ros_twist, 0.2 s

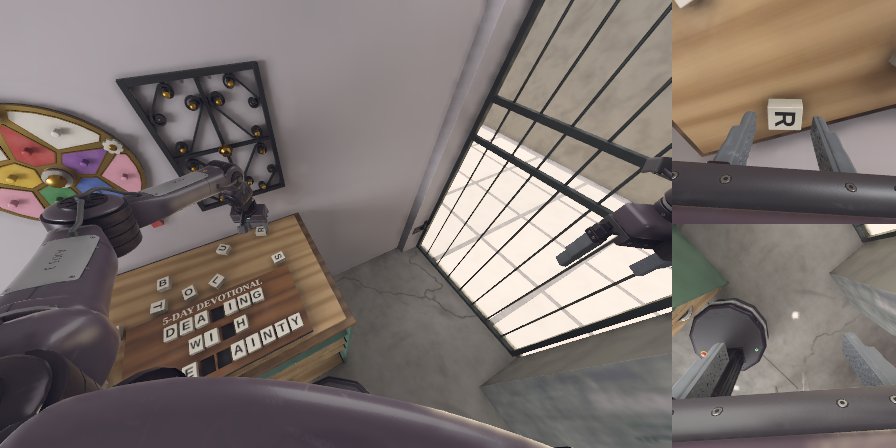R 403 -418 380, 0 0 -100, 0 -100 0, 110. L 612 384 75, 19 5 -98, -19 98 1, 52. Base. Camera 133 12 724, 64 10 -77, 16 -99 0

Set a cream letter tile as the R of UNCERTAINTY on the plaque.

right_twist: {linear: {x: 0.000, y: 0.000, z: 0.000}, angular: {x: 0.00, y: 0.00, z: 0.00}}
right_gripper: {position: 0.110}
left_twist: {linear: {x: 0.051, y: 0.018, z: -0.026}, angular: {x: -0.04, y: -0.05, z: 0.25}}
left_gripper: {position: 0.052}
cmd_vel: {linear: {x: 0.000, y: 0.000}, angular: {z: 0.00}}
